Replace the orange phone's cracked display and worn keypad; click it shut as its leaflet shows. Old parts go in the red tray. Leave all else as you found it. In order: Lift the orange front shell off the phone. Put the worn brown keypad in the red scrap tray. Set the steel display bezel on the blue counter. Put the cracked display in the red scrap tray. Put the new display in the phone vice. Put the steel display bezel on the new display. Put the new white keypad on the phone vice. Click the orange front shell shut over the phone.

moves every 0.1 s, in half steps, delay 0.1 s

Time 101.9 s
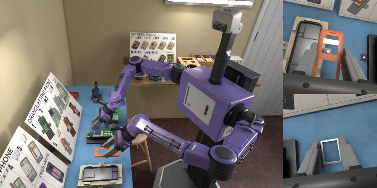C534 R444709474439579493489500599037e501648557 L472686409432573493489499599047e576639363

R502460500
R503442493
R510424473
R521420446
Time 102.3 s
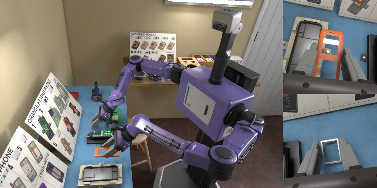C534 R444704474438578493489500599037e501646558 L472686409432573493489499599047e576639363

R533436415
R538460393
R540486391
R536502402e474500409
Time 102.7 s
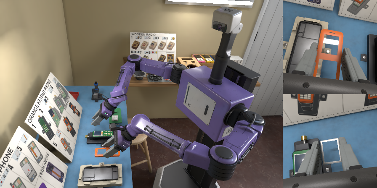C534 R448694464439579493489500599037e497642550 L472686409432573493489500599047e576639363

R527516428e483508432
R519522455e489514457
R509520477
hold
